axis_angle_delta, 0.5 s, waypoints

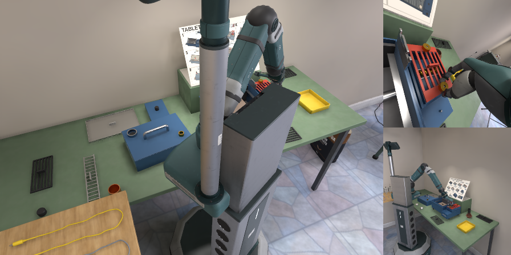R 134 -575 157, -2 -1 -100, 13 -99 1, 3, tips 3 33 125, 27 57 126, 7 45 70. Base. Camera -328 499 960, 52 -51 -69, -72 -69 -3

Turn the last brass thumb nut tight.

position: 0.0 0.0 0.0; rotation: 0.35 0.91 -0.22 0.1; gripper: 0.0; thumb: 1.5 1.3 -0.5; index: -0.8 -1.3 -0.6; middle: 0.0 0.0 -0.1
base: 0.0 0.0 0.0
